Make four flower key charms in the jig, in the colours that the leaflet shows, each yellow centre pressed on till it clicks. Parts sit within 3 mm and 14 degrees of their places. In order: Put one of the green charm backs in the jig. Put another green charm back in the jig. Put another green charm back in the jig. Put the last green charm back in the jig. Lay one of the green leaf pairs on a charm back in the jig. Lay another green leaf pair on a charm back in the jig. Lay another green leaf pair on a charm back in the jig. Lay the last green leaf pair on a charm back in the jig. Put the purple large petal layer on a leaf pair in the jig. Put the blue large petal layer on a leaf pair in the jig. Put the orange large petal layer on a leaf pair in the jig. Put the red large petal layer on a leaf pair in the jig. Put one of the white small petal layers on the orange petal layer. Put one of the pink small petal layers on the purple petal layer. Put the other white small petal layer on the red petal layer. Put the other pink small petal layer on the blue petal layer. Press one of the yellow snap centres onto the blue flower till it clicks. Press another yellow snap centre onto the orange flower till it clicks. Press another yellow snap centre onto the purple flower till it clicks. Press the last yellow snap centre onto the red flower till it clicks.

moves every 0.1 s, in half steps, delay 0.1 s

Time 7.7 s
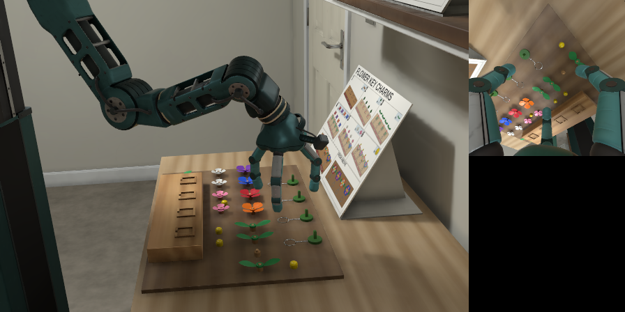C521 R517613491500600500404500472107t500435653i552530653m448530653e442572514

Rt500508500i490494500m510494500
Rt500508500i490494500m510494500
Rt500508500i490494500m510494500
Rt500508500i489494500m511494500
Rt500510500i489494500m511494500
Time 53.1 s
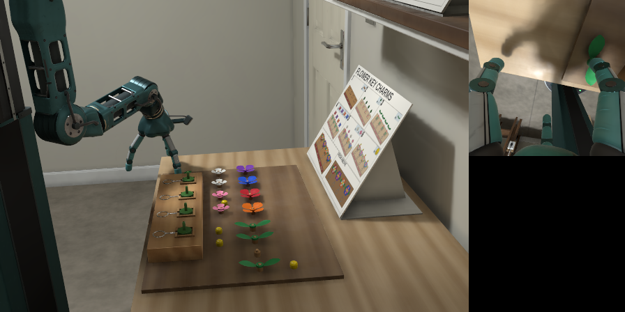C521 R438641607497600504474503403148t500416653i573542653m427542652e399586533

hold
R500504500500500502500
R502504500
R508504500
R515504503
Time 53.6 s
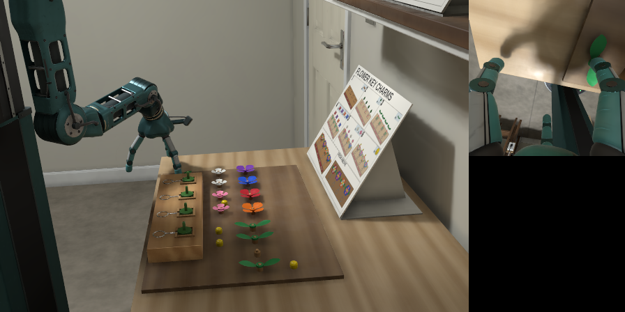C521 R438642607497600503474502403148t500416653i574543652m427542652e399586534

R522502505
R528502508
R533502511i499499501
R535502511
R533502511i498499501
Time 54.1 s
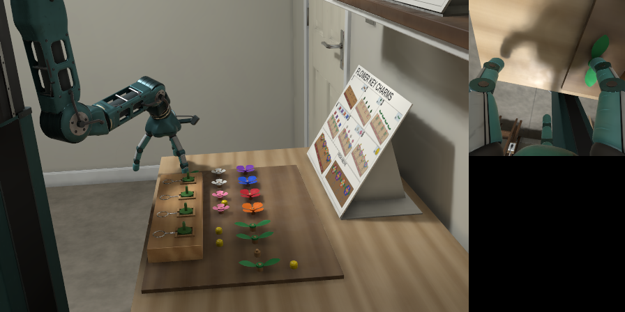C521 R444642609497600503474502403148t500416653i574543652m427542652e402585537

R531502509
R524504507
R520504506
R513504503i498499500
R507502503
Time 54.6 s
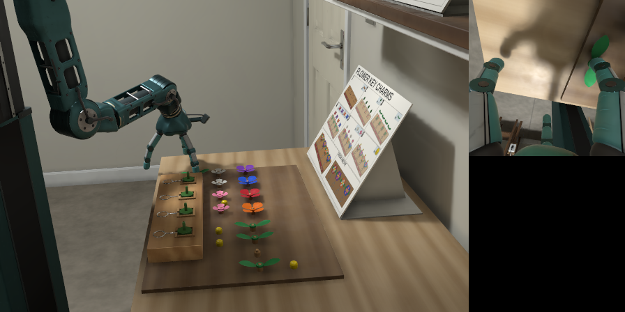C521 R451642611497600503474502403148t500416653i573542652m427542652e406585542

R502500502
R502496502i498499501
R500486502
R500474500
R500472500i501500500
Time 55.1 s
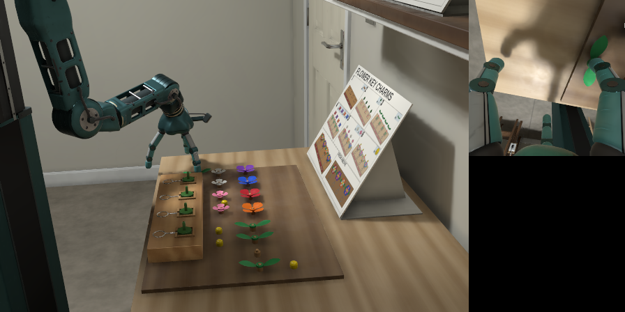C521 R452640611496600503474502403148t500416653i572541653m427542652e406585542

R500478498
R500488500
hold
hold
R500500500
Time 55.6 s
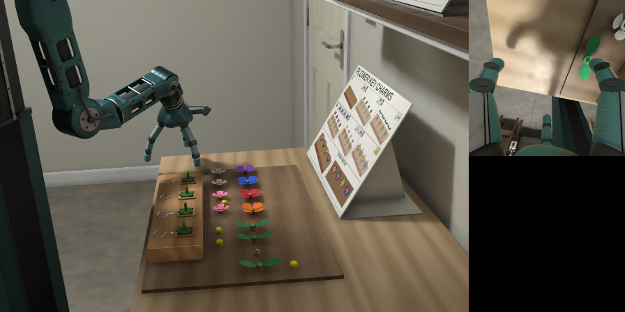C521 R451636611496600503474502403148t500416653i572542653m427542652e407585542

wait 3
R500502500e500490500
Re500480498
Re500470498
Re500466498
Re500464500
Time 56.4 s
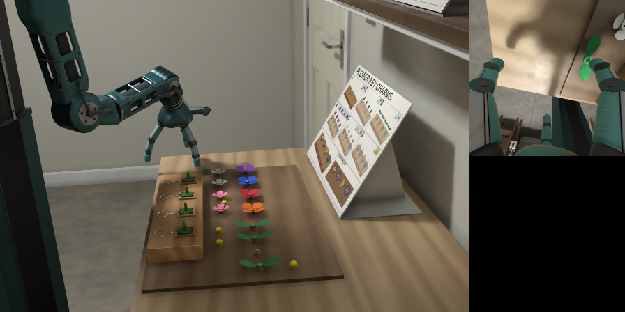C521 R452636611496600503474502403148t500416653i572542653m427542652e406580542

Re500464500
Re500466500
R500498500e500472500
Re500482500
hold
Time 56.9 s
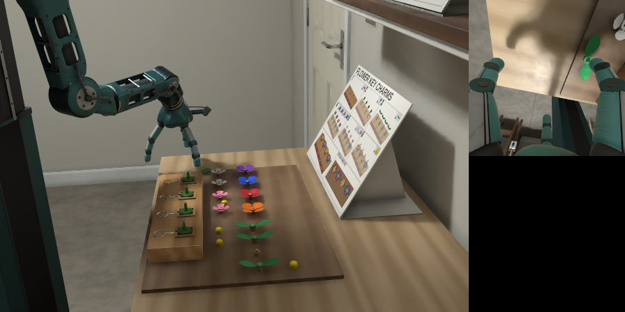C521 R451636611496600503474502403148t500416653i572542653m427542652e407572542

hold
Rt500501500m501500500
R502496500500496500500t500506500i495497500m506497500
R503492497500492500500t500512500i490494500m510494500
R507484496502482500500t500511500i490494500m510494500
R508478492502472498500t500509500i491495500m510494500
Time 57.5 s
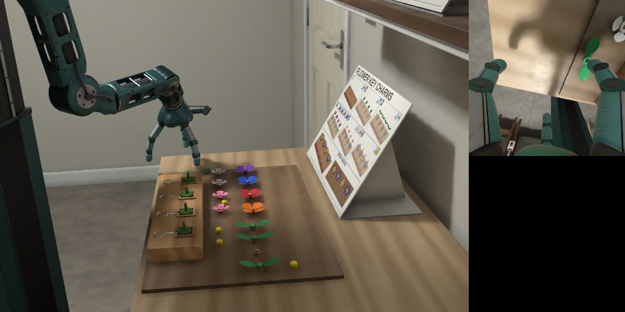C521 R452635611496600503477502403139t500422653i567539653m433539653e407572542

R512476489500462498500t500506500i491495500m510494500
R513480487500456498500t500505500i491495500m510494500
R515488486500454498500t500505500i491495500m510494500
R513496487500454498500t500507500i491495500m510494500
R513498487500454498500t500508500i491495500m510494500
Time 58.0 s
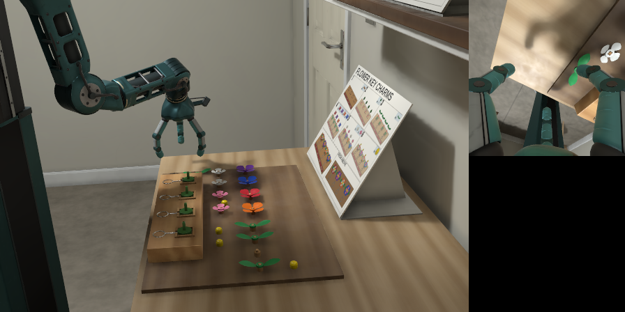C521 R455631608497600503514503401107t500434653i552530653m449529653e411571544

R516500488500454498500t500508500i490494500m510494500
R515500486500454498500t500508499i490494499m510494496
R513500487500454500500t500508499i490494495m510494491
R513500487500454500500t500509500i490494490m510494488
R516500488500454498500t500510500i489494486m511494487
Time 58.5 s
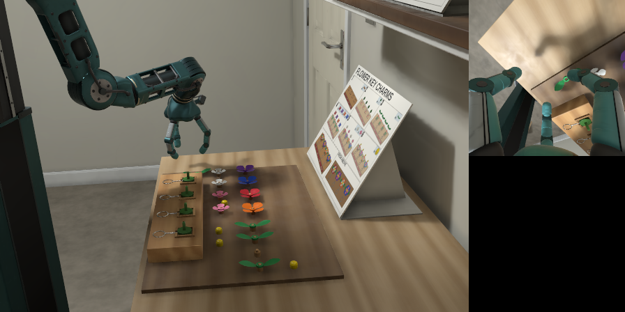C521 R459631605498600502553503415074t500447652i537522650m465520647e418569548

R515500486500454498500t500512494i490494488m510494491
R513500487500454498500t500512490i490494493m505497496
R513498487498456498500t500511486i497498497m502499499
R513500487498456498500t500512489i497498499m502499500
R516500488498456498500t500510494i498499500
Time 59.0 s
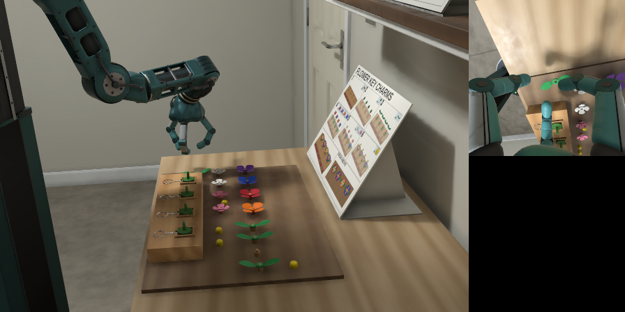C521 R462631601499600502580502440045t500463643i524514637m475514637e423567551

R514500489500458498500i499500500m501500500
R510504490500464500500t500496504i496498498m503498498
R508512492498472500500t500493502i499500500m501499500
R505524495498482500500t500499498
R503532497500490498500i503502500m497502500
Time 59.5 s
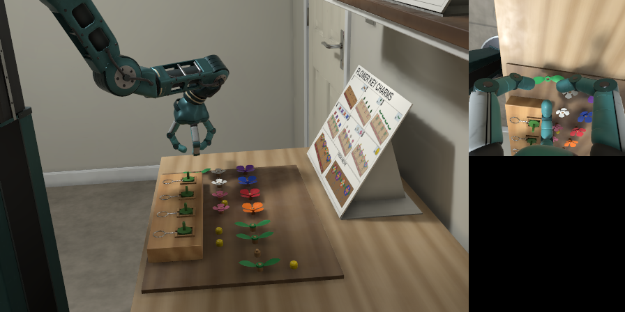C521 R465632599500600501595501470038t500468640i522512636m478513636e429564555

R502538498t500506496i500500499m500500499
R500534500500498500500t500500499i500500501m500500501
R500524500t500503501i499499501m501499501
R500512500t500502500i498499499m502499499
R500506500t500503501i499500500m501500500
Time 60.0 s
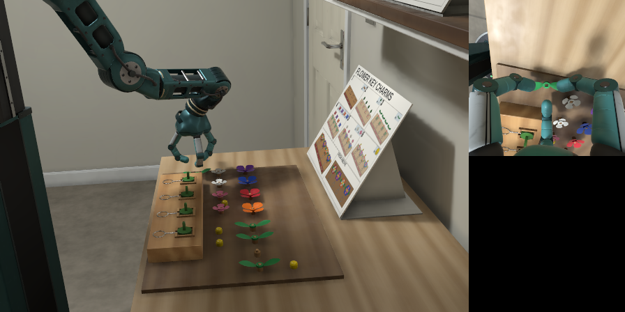C521 R466640598500600500597500475037t500472636i522513637m477513637e432563557

hold
hold
hold
hold
R500508500
R500516498500502500500
